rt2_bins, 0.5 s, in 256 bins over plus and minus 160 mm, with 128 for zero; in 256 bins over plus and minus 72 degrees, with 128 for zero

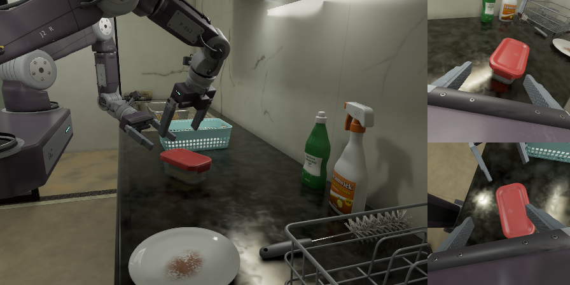R 449 90 169, -25 43 -87, 87 49 0, 110. L 414 246 88, 62 -65 -44, -72 -69 0, 110. Camera 302 -736 377, 28 92 -29, 96 -28 2

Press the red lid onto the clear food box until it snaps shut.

1 128 128 128 128 128 128 0 128 128 128 128 128 128 0
